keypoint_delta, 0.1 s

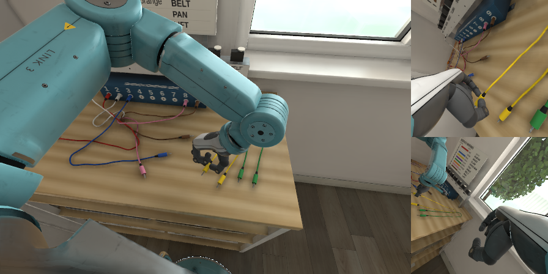R 402 195 106, -15 96 24, -26 -27 93, 10, tips 17 29 106, 18 65 107, 6 44 74. L 3 408 211, -8 96 -28, 83 -9 -56, 1, tips 18 -34 106, 19 -57 108, 6 -44 64. Base. Camera 450, 0 79 61, 100 0 0

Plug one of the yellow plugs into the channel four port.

R500500500501501496499499504t500500500i500500500m500500500 L502498511493501503502501500t500496498i501504498m500499498 B500500500
